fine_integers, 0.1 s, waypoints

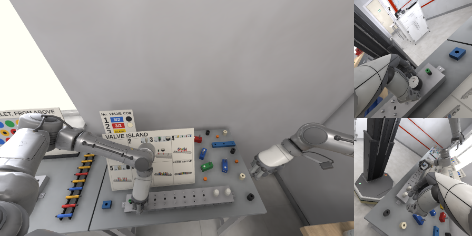R 459 -265 204, 0 0 -100, -37 93 0, 19, tips 16 33 134, 26 68 136, 7 67 135, -11 43 71. L 327 211 56, 0 1 -100, 100 6 0, 46, tips 14 -20 134, 25 -82 135, 6 -82 135, -11 -44 70. Base. Head 11 43. Camera 137 14 767, 72 13 -69, 18 -98 0
45883,-26521,20411,-5925,30848,-75,1875,1564,3285,13413,2555,6827,13556,718,6732,13509,-1124,4323,7078,32750,21113,5557,-21486,-22820,-117,4567,1357,-1984,13356,2547,-8163,13529,649,-8179,13529,-1104,-4369,6994,0,0,0,1842,7525

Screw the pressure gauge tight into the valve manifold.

45852,-26503,20421,-5928,30850,-102,1891,1516,3302,13409,2608,6815,13523,717,6763,13479,-1128,4329,7054,32797,21147,5618,-12554,-28756,6,4638,1314,-1936,13366,2522,-8179,13529,647,-8169,13531,-1125,-4381,7038,2,0,0,1842,7525
